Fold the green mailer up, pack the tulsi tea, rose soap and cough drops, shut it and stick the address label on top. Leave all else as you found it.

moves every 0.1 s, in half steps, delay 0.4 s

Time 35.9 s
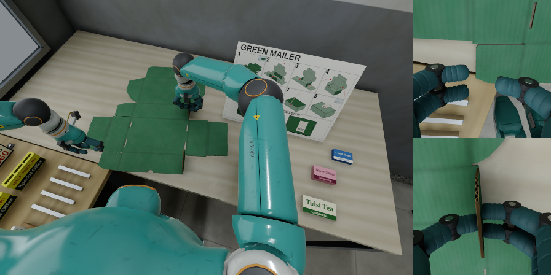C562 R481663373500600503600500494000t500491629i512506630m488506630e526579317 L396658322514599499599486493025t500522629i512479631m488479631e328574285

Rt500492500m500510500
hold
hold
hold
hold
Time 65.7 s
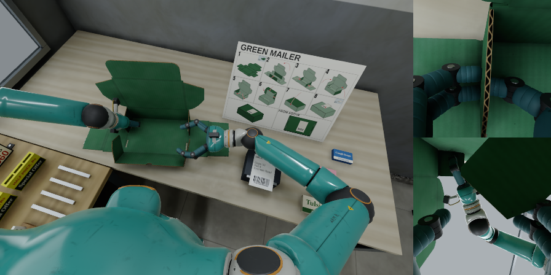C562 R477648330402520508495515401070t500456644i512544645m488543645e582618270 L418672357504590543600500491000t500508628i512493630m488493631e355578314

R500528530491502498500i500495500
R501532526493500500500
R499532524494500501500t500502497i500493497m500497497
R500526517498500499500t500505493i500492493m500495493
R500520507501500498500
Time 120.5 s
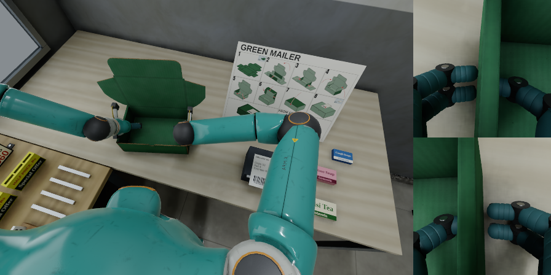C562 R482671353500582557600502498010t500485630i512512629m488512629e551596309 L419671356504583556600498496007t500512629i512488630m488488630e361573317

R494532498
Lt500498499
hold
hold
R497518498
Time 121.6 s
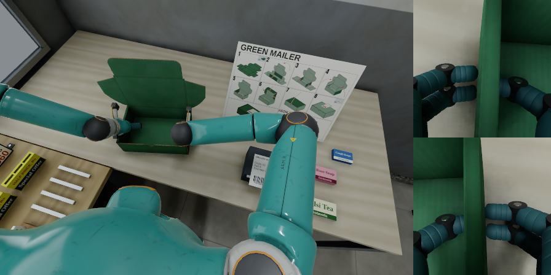C562 R481670353501582557600501496006t500487630i512510629m488511629e550596309 L419671356504583556600498496007t500512629i512488630m488488630e361573317

R497522500
R497526500
R497530500505506494500i500499500m500499500
R499534502
R499538502
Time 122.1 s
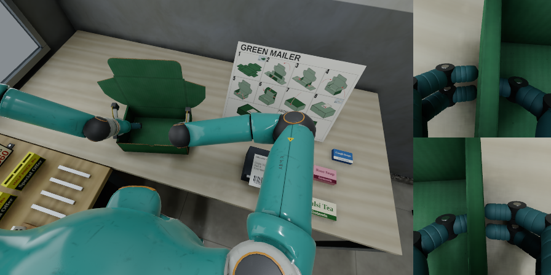C562 R481670353504581559600499495005t500487630i512510629m488510629e549597309 L419671356504583556600498496007t500512629i512488630m488488630e361573317

R500538500
hold
hold
Rt500503499i500499500m500499500 Lt500499500m500501500
Rt500499500i500499500m500499500 Lt500501500m500501500
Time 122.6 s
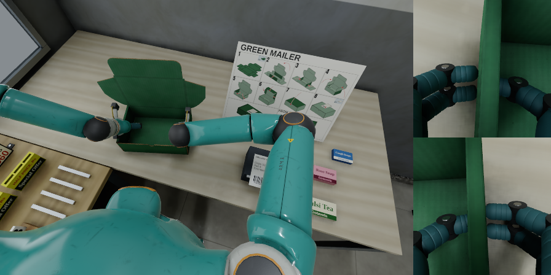C562 R481670353504581558600499495005t500488630i512510629m488510629e549597309 L419671356504583556600498496007t500512629i512488630m488488630e361573317

Rt500498500i500501500m500501500 Lt500502500i500498500m500498500
Rt500497500i500503500m500503500 Lt500503500i500497500m500497500
Rt500496500i500505500m500505500 Lt500504500i500495500m500495500
Rt500492500i500509500m500509500 Lt500508500i500492500m500492500
Rt500491500i500509500m500509500 Lt500509500i500491500m500492500
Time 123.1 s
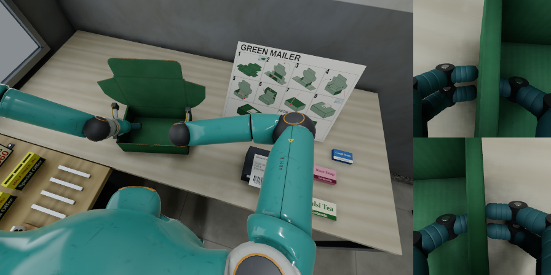C562 R481670353504582557600499495006t500487630i512511630m488511630e549597309 L419671356504583556600498496008t500513629i512488630m488488630e361573317

Ri500507501m500507501
Rt500497499i500504501m500504501 Lm500496500
hold
hold
Ri500501500
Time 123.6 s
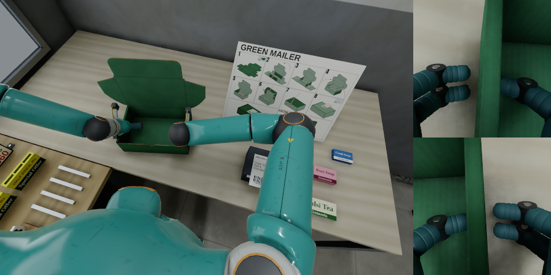C562 R481670353504582557600499495025t500478630i512520630m488520630e549597310 L419671356503583556600498496025t500522629i512479630m488480630e361573317

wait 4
R498514496509504494500t500492501i500508500m500509500 L491516488510500503500t500508500i500492500m500492500
R498478486502502497500t500488506i500515508m500515508e496484505 L490478477506500502500t500512506i500486508m500486508e489486492
R497438478500502500500t500486508 L492438474502500501500t500512508e483452482
R498408476498502503500t500491506m500509506 L498410473498500499500t500508506i500491506m500491506e479432472
R504412468492500504500t500494506i500507508m500508508 L497412468491500498500t500505505i500493507m500493507e478430466
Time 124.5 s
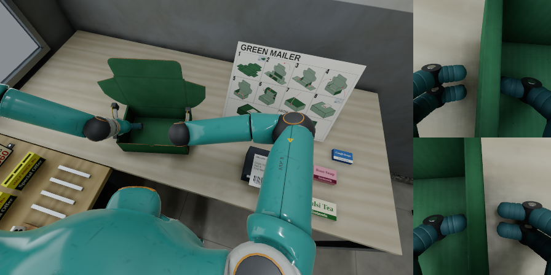C562 R481670353504582556600499495030t500476629i512523631m488523631e549597310 L419671356503583555600498496031t500525629i512477630m488477630e361573317

R509418467486498505500t500486509i500509507m500509507 L488418469488500499500t500513509i500486509m500486509e471432459
R522424464484498508500t500482507i500515506m500515506 L474424468484502495500t500521508i500481507m500481507e456442442
R539430457482498511500t500484504i500516503m500515503 L456430462482502491500i500485504e433452420
R554438451479498512500t500490501 L443436455478502489500m500492501e425466407
R561444448479498512500 L436440455478502489500e424484394
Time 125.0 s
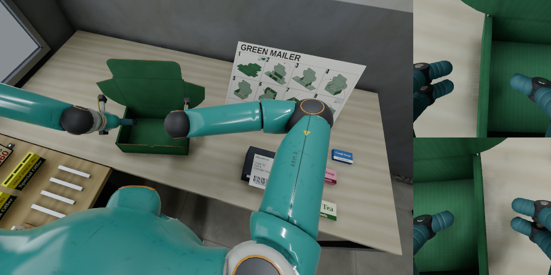C562 R481651346502586551600501495063t500460639i512540642m488541642e552585309 L417652348504586551600498496063t500539638i512460641m488460641e355559311

R565446449480498513500 L433444455478502489500e428500392
R565446449480498513500 L432446457478504489500
R550460460484498511500 L449458467483504492500
R523484482 L476482485491502496500
R506502499 L494502498
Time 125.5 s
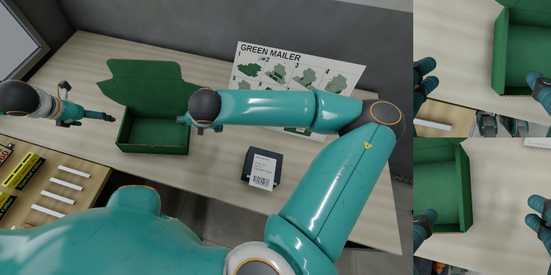C562 R494631333491593536599511495099t500441645i512558646m488557646e570571297 L403632337512593535599488496100t500559645i512442647m488442647e337547288

hold
R500504503498500499500
R500504500
hold
hold
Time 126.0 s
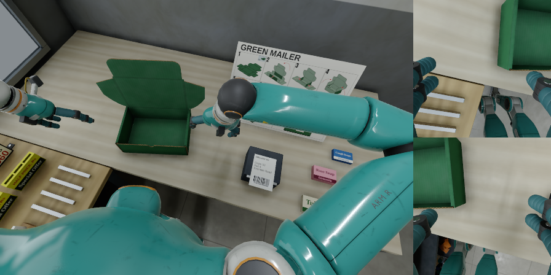C562 R503624326485595528598517495100t500440645i512558646m488557646e581565283 L395624331518595526598482495100t500559645i512442647m488442647e327551271

R500506500 L500504500
R501506498 L500504497
hold
hold
hold
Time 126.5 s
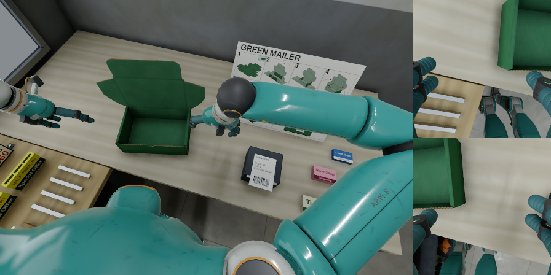C562 R503624327486595528599516495100t500440645i512558646m488557646e581565284 L395624332518595526598483496100t500559645i512442647m488442647e328551271

hold
Lt500503501i500498500m500497500
Lt500508501i500492500m500492500
Lt500509501i500487500m500487500
Lt500512500i500487500m500487500
hold
Lt500506499
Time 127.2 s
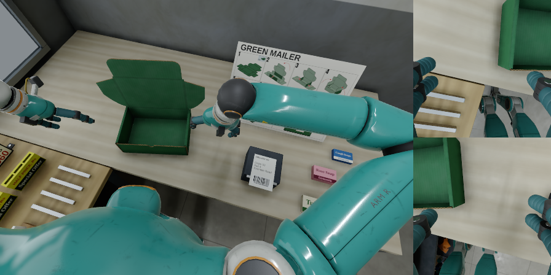C562 R503624326486595528599516495100t500440645i512558646m488557646e581565283 L395624331518595526598483496103t500561646i512441647m488441647e327551271

Li500499500
hold
hold
Rt500498501i500503501m500503501
Rt500493501i500508501m500508501
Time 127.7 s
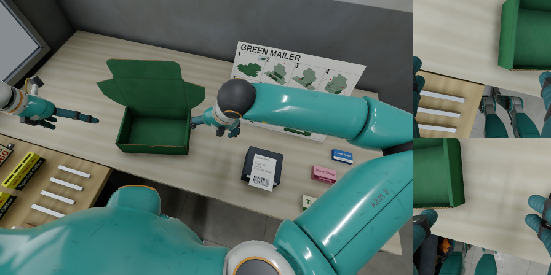C562 R503624326486595528599516495100t500440645i512558646m488557646e581565283 L395624331518595526598483496126t500575646i512426647m488426647e327551271

Rt500488501i500512501m500513501
Rt500488500i500512500m500513500
Rt500491499i500508499
Rt500496499
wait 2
R544508475497526500500t500504500i500496500m500496500
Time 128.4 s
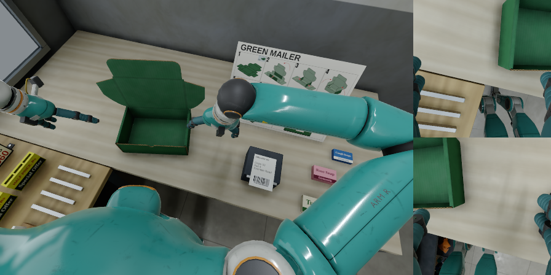C562 R503624326486595528599516495124t500429646i512570647m488571647e581565283 L395624331518595526598483496126t500575645i512426647m488426647e327551271

R586518452493550500500t500512500i500488500m500488500
R603520439493558500500t500512500i500488500
R596518444493556500500t500510499i500489499m500490499
R565514463496540499500t500507500i500489500m500490500e527514440 Le500498500
R533508482496520499500t500506500i500488500m500489500e520548473 L499502502
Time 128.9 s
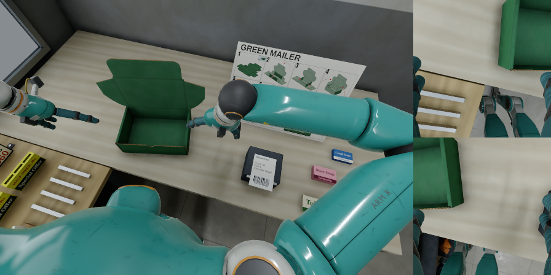C562 R506625324488595528598516488126t500426646i512573647m488573647e583565280 L395625331518595526598482496126t500575645i512426647m488426647e327551271

R520506490496512499500t500505500i500494500m500490500e512556491
R518504489498510499500t500506500i500495500m500496500e510554490
R518502489498510499500t500507500m500497500e507550490
R518506489498510499500t500505501i500491500m500494500e507552490
R519502492500512500500t500499500i500499500m500498500e508550486
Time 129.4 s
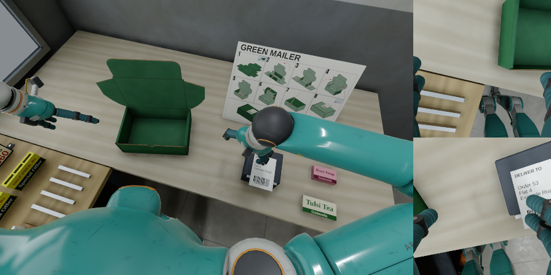C562 R527629313499597526585515449096t500441646i512554647m488555647e593567261 L395625331518595526598482496126t500575645i512426647m488426647e328551271

R520504490498512499500t500501500i500498500m500498500e506552489
R520504490498510499500i500503500m500502500e503550490
R517504490500510500500e500550490
R521504488498514499500e500560490
R533506482498520499500e494574481
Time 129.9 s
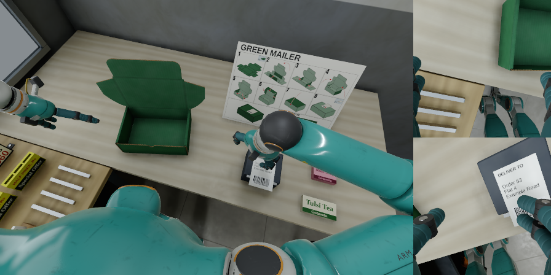C562 R532630310502597525579514440081t500449646i512546647m488547647e595581258 L395625331518595526598483496126t500575645i512426647m488426647e328550271

R542508477497524500500e505524456
R545510473496526499500e517458440
R545508473497526498500e516450442
R555510469496532499500
R570514463494540501500
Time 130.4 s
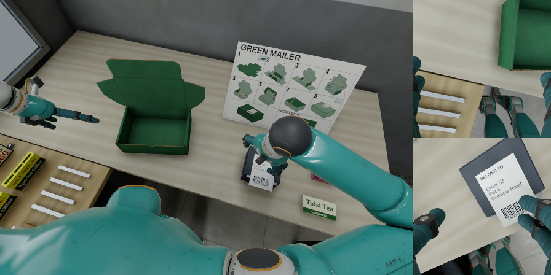C562 R539631306505597523570513430082t500449646i512548647m488549647e595597254 L395624331518595526598482496126t500575645i512426647m488426647e328550271

R582514456496548499500
R590518450494552498500e495530416
R595518446493556500500e493496412
R599518444491558498500e494468411
R598522446492558497500e490454420
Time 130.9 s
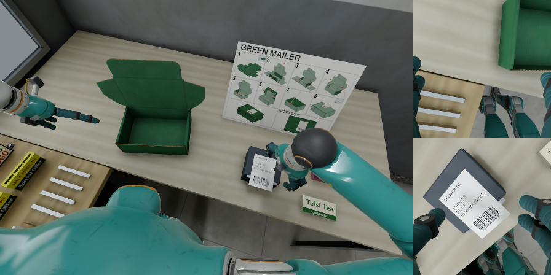C562 R554634298511598517546510412082t500449646i512548647m488549647e598592236 L395625331518595526598482496126t500575645i512426647m488426647e328550271

R594528450494558498500e489454437
R581540458493552500500e491478458
R553556472496532499500
R528572486
R512578494
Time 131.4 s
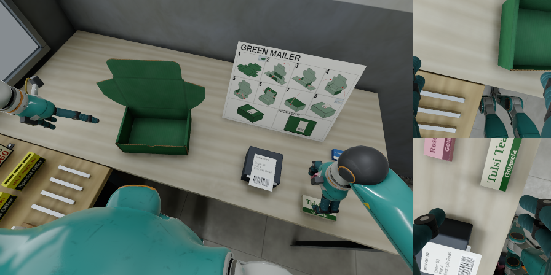C562 R580639283517599503495504400082t500449646i512548647m488549647e596591212 L395624331518595526598482496126t500575645i512426647m488426647e328550271

R503572500
R500544500
hold
hold
R497500500
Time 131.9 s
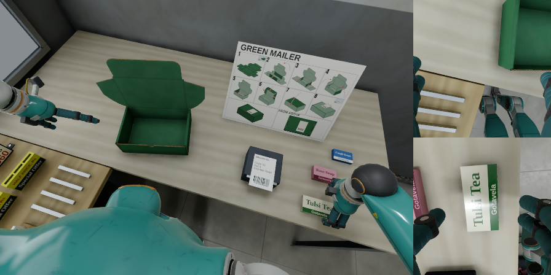C562 R593655275517598495470500404082t500449646i512548647m488549647e594591205 L395625331518595526598483496126t500575645i512426647m488426647e328550271

hold
R502500507500496500500
R513498537500478500500
R521498566498458499500
R524500578498450499500
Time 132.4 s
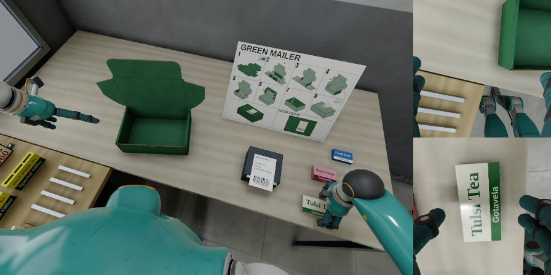C562 R593661275517598495471500404082t500449646i512548647m488549647e594592205 L395625331518595526598483496126t500575645i512426647m488426647e328550271

R523500580500450500500
R524498578502450501500
R523498570500454500500
R513498540501472498500
R503498512
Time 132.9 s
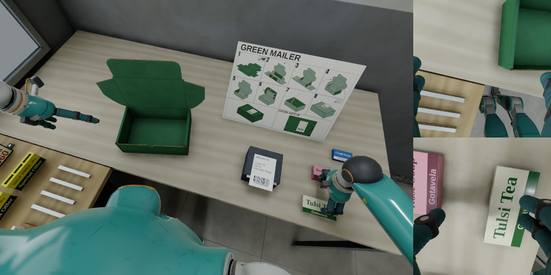C562 R597661287518598499496499400082t500449646i512548647m488549647e597588216 L395625331518595526598483496126t500575645i512426647m488426647e328550271

hold
hold
hold
hold
R500498500
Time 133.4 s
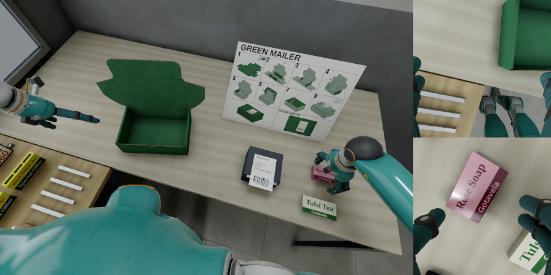C562 R601661301517598505528500404082t500449646i512548647m488549647e598585227 L395625331518595526598483496126t500575645i512426647m488426647e328550271

hold
R501498498
hold
hold
hold
R488502469500520500500
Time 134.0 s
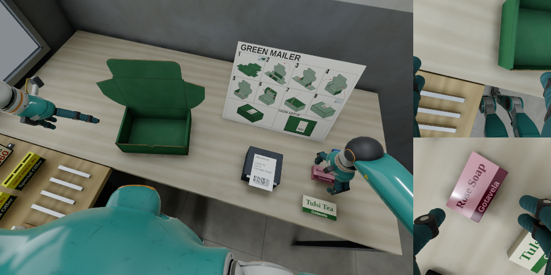C562 R601660301518598505527500404082t500449646i512548647m488549647e598585226 L395625331518595526598483496126t500575645i512426647m488426647e328550271

R478502436499542502500
R475502424499550502500
R476502425500550500500
R476502425500550500500
R478502429500546500500
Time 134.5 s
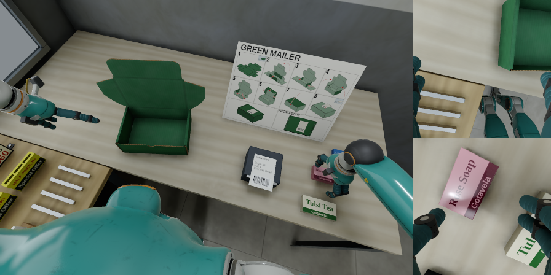C562 R599660297518598503517500401082t500449646i512548647m488549647e598585224 L395625331518595526598483496126t500575645i512426647m488426647e328550271

R487500458500528500500
R495500486
hold
hold
R512500534499480502500
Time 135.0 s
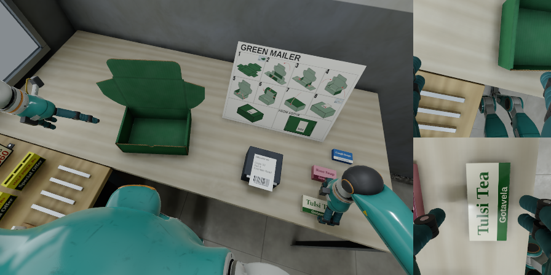C562 R593661277517598496473501404082t500449646i512548647m488549647e595590208 L395625331518595526598482496126t500575645i512426647m488426647e328550271

R524500568500462500500
R530500584500454500500
R528500583500454500500
R529498581500454500500
R527498575500458500500
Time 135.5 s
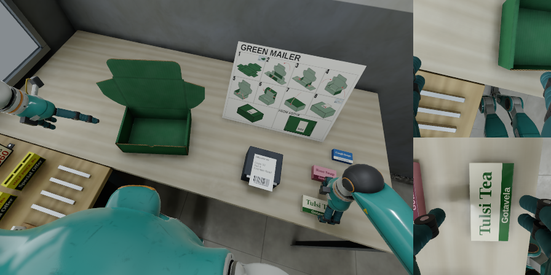C562 R595661281517598497481500402082t500449646i512548647m488549647e596590209 L395625331518595526598483496126t500575645i512426647m488426647e328550271

R518500546503474500500
R505500516503490500500
R500500500
hold
R498500493500504500500
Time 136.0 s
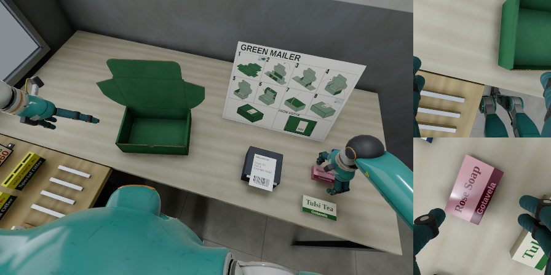C562 R602661302517598503522499402082t500449646i512548647m488549647e599583228 L395625331518595526598483496126t500575645i512426647m488426647e328550271

R486502465500520500500
R476502435500536500500
R471502419500542500500
R470500416499544502500
R472500417499546502500
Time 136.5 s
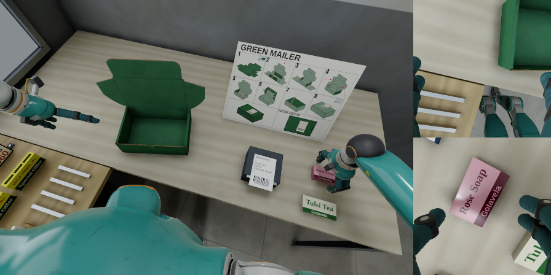C562 R602661302517598504521500402082t500449646i512548647m488549647e599583228 L395625331518595526598483496126t500575645i512426647m488426647e328550271

R476500425500542500500
R485500454500526500500
hold
hold
hold
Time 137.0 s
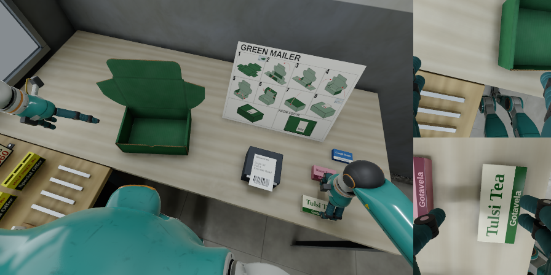C562 R594661280517599497480500402082t500449646i512548647m488549647e596587211 L395625331518595526598482496126t500575645i512426647m488426647e328550271

hold
R501520498500502500500
R503538500
R503542500
R502536501
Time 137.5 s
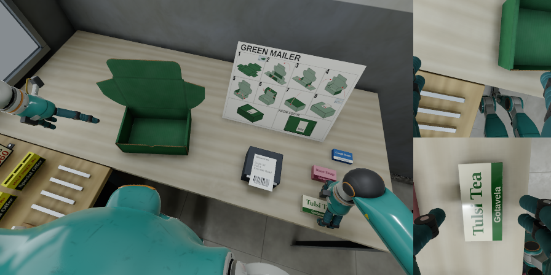C562 R593661276517598496473500404082t500449646i512548647m488549647e595588206 L395625331518595526598483496126t500575645i512426647m488426647e328550271

R500522500
hold
hold
Rt500505499i500496500m500496500
R500504500500502500500i500495500m500495500
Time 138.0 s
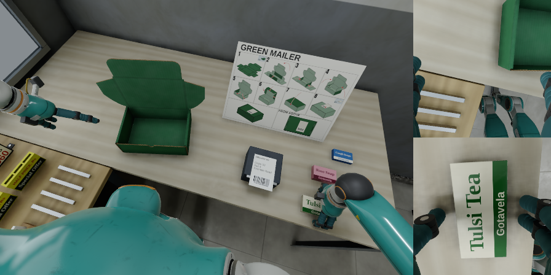C562 R593669276517598495472500404082t500449646i512548647m488549647e595591208 L395625331518595526598483496126t500575645i512426647m488426647e328550271

Rt500505500i500495500m500495500
Ri500495500m500494500
Ri500495500
Rt500502500i500495500
Ri500495500m500494501
Rt500504500i500495500
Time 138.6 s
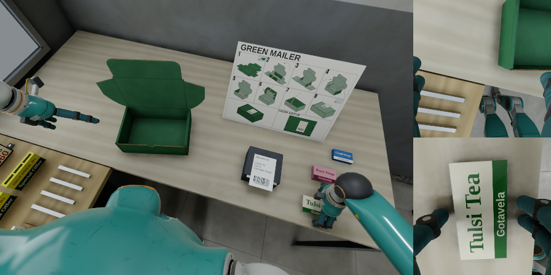C562 R593669276516598494472499404075t500454645i512544647m488548646e595591209 L395625331518595526598483496126t500575645i512426647m488426647e328550271

Rt500505500i500495500
Ri500495500
Rt500505500i500495500
Rt500505500i500495500m500499500
Rt500505500i500495500
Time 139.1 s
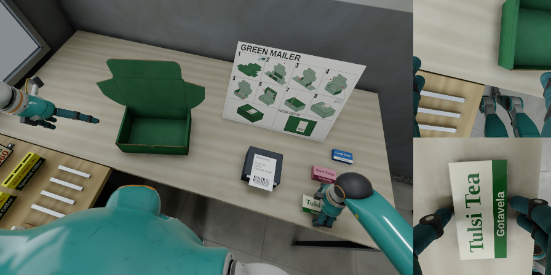C562 R593669276516598494472499404068t500457646i512538647m488547646e595591209 L395625331518595526598483496126t500575645i512426647m488426647e328550271

Rt500502500i500499500m500498501
Rt500504499i500496499m500494500
Rt500508498i500493498m500491500
Rm500490500
Rt500508498i500491498m500490500
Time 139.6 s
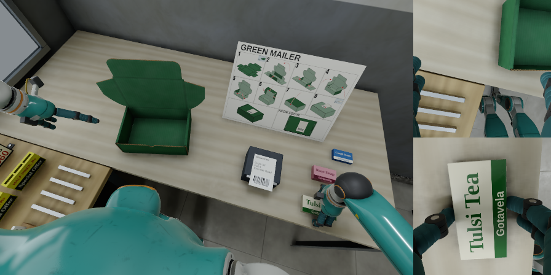C562 R593669276516598494472499404060t500463646i512533647m488548646e595591209 L395625331518595526598483496126t500575645i512426647m488426647e328550271

Rt500508499i500489498
Ri500488498m500494500
Rt500508499
hold
Re494526491
Re491542486
Re489544484
R502476501e494522485
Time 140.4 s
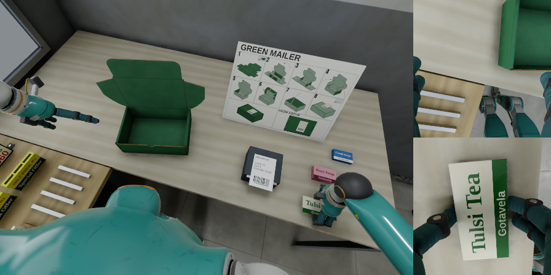C562 R593669276516599494472499404055t500465645i512533646m488542646e595591209 L395625331518595526598483496126t500575645i512426647m488426647e328550271

R501436498e498494489
R496410502 Le499504502
R493400510
R481418533498490499500
R464436568500474500500
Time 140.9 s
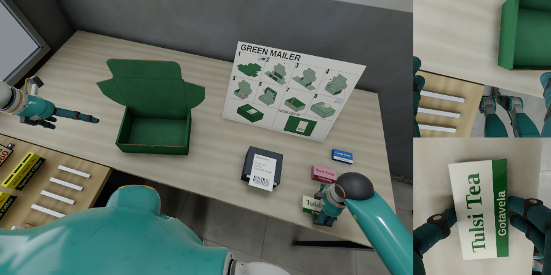C562 R593667276516599495472500404053t500466645i512533646m488539646e594598206 L395624331518595526598483496126t500575645i512426647m488426647e328550271

R454460588499468502500e522452594
R453482590500470500500e514444598 Le500500500
R454494585500470500500e506426596
R461494569502474501500e496418579
R473500547500482500500e494452558
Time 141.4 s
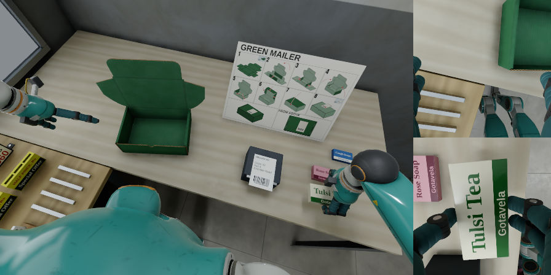C562 R589645284517598497481500402053t500466645i512533646m488538646e597590213 L395624331518595526598483496126t500575645i512426647m488426647e328550271

R476498539502486501500e499498542
R475500536502488501500
R475498536502486501500
R474498538502486501500
R450498550500476500500
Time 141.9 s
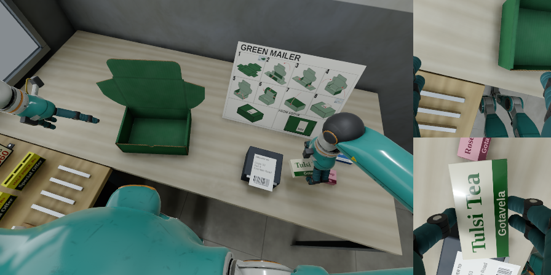C562 R578642304518598500505499400053t500466645i512533646m488538646e598572236 L395625331518595526598483496126t500575645i512426647m488426647e328550271

R415498567500458500500
R390498568500446500500e468564603
R378498554500444500500e463530600
R373498537503444500500e457510595
R370500528502444501500e455502591
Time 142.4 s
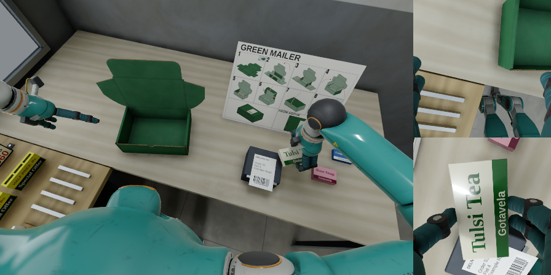C562 R570642315517599503521500402053t500466645i512533646m488538646e597585248 L395625331518595526598483496126t500575645i512426647m488426647e328551271

R369498525502446501500e446506589
R368500524499448502500e438502591
R369500522499456502500e426500589
R369502522502466501500e417494588
R369502522502472501500e409492582
